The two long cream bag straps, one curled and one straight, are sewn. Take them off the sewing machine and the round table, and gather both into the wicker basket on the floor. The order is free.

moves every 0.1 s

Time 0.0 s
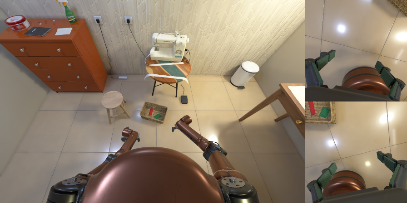C557 R570806356500600500600500500138e590693282 L444828336500600500600500500138e442705268

hold
R500499500
L500499500
Re504503499 Le498506495
Le498510491
Re509509497 Le497514489
Re511510497 Le497516488
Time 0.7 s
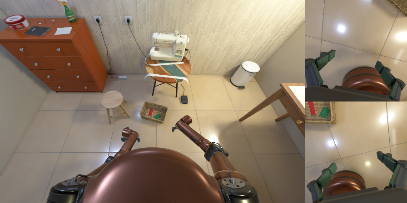C557 R568803359500600500600500502138e592691285 L443824336500600500600500502138e442704266

Re512512497 Le496518487
Re513513497 Le496521486
R500499500e514515496 Le496523485
Re515517496 L500499500e497525485
R500499500e516518496 Le497526485
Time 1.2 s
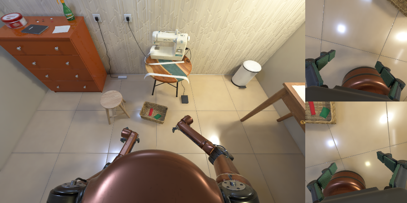C557 R571802354500600500600500500138e598696278 L446824334500600500600500500138e441711259

Re517520497 Le497528485
Re517521497 Le497529486
Re518522498 Le498530486
Re517523498 Le498531487
Re517523499 Le498532488
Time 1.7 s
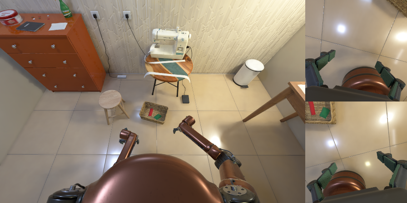C557 R568791346500600500600500499138e601693270 L442812327500600500600500499138e436712246

Re517524500 Le499532489
R500499500e517524500 Le499532490
Re516524501 Le500532491
Re515524501 Le500531492
Re514524502 Le500531493
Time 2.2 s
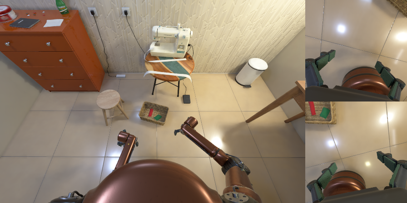C558 R571777337500600500600500499138e610689260 L445799319500600500600500499138e438710233

Re514524503 Le500531495
Re514524503 Le501531496
Re513524504 Le501531496
Re513524504 Le501530497
Re512523505 Le501530498
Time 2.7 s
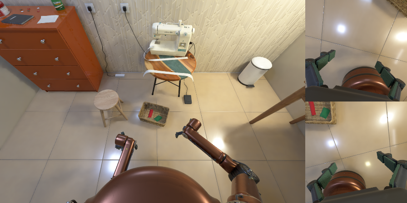C558 R571763328500600500600500500138e616685252 L445785308500600500600500500138e439709220

Re512523505 Le501529499
Re511523506 Le501529500
Re511523506 Le502529500
Re510523507 Le502529501
Re510523507 Le502529502
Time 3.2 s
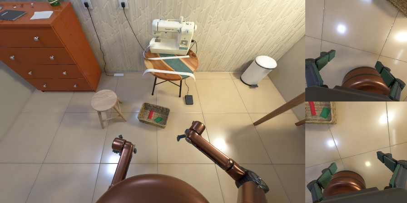C556 R569748326500600500600500502138e621679254 L444769304500600500600500502138e441705215

Re510523508 Le502529503
R500501500e509523508 L500501500e502529503
Re509522508 Le502527504
Re507519507 Le502524504
Re506517507 Le501521504
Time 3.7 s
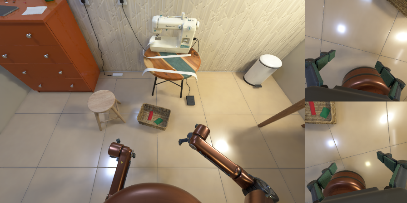C557 R570738310500600500600500501138e625678239 L445760289500600500600500501138e442706202

Re505514506 Le501518504
Re504512505 Le501515503
R500501500e503510505 Le501513503
R500501500e502509504 L500501500
Re502507503
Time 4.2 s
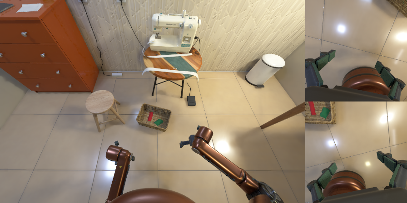C557 R569727307500600500600500498138e624671236 L443749289500600500600500498138e438701203

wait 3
L500501499
hold
hold
R500499500 L500501499
Re501504502 L500504499e500504500
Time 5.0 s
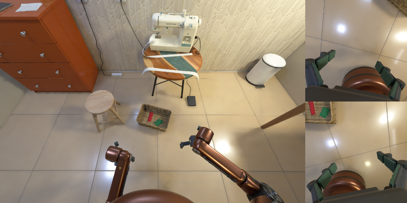C557 R571729302500600500600500500138e627674233 L445751282500600500600500500138e441704196

Re503507503 L500509499e500509500
R500499500e504512505 L500515499e500515500
Re505515507 L500519499499500500500e500519500
Re506518509 L500522499e500522501
Re506520510 L500524500e500524501
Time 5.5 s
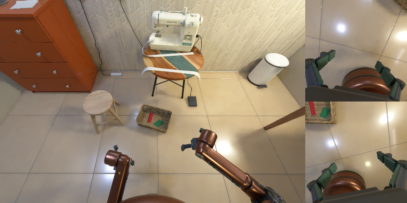C557 R575725296500600500600500501138e633674230 L450754275500600499600500501138e446705189

R500500500e506521511 L500524500e500524500
R500500500e505520511 L500523500e500523500
R500500500e504518510 L500520501e500520500
R500501500e503515509 L499516501501500500500e500516500
Re502510506 L499510502e500511500
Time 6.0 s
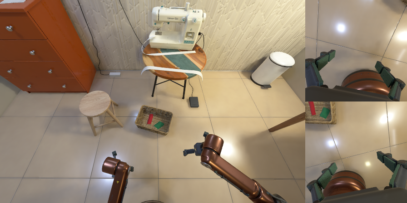C557 R569712284500600500600500500138e628669221 L443749264500600499600500500138e439701179

L500505501
hold
hold
hold
R499496506502500500500e505492506
R498491514504500500493e510482513
